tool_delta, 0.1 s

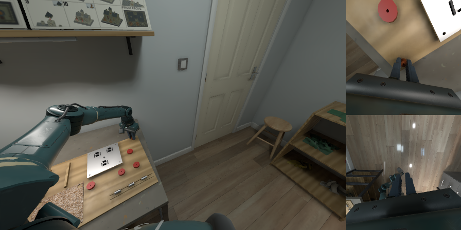R 526 308 -2, 1 100 0, 65 -1 -76, 12. L -271 568 542, -1 100 -1, -94 0 33, 14. Base. Camera 592, 0 58 82, 100 0 0

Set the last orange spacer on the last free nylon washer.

L500500493500500500495 B500500500
